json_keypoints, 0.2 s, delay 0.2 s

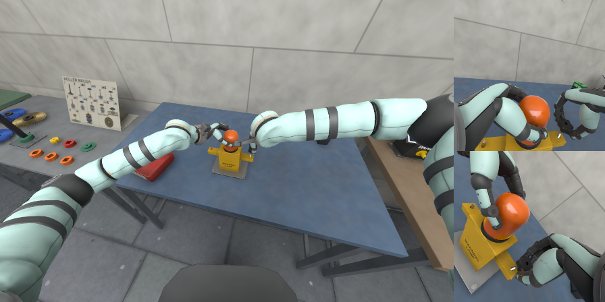R 530 -81 974, 0 0 -100, 100 -1 0, 23, tips 13 21 104, 18 57 106, 3 55 105. L 549 2 1011, -3 -82 -57, -100 4 0, 48, tips 13 -8 105, 18 -67 105, 3 -69 105. Base. Camera 132 3 1391, 68 2 -73, 3 -100 0
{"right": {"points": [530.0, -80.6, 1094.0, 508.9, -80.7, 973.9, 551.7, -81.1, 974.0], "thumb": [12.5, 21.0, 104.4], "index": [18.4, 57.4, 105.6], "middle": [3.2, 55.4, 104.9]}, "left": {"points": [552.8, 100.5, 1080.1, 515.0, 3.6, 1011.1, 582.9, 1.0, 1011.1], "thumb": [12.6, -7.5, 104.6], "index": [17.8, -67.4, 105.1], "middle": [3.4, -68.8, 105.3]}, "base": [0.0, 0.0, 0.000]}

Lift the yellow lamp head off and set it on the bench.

{"right": {"points": [511.1, -123.7, 1050.7, 497.5, -124.9, 930.6, 525.3, -123.1, 930.7], "thumb": [14.6, 40.4, 98.5], "index": [17.4, 43.0, 101.7], "middle": [3.6, 49.8, 102.8]}, "left": {"points": [552.0, 100.2, 1080.1, 521.8, 3.0, 1011.1, 575.2, 1.1, 1011.1], "thumb": [13.8, -28.3, 101.7], "index": [17.1, -53.8, 103.1], "middle": [3.6, -60.2, 103.5]}}
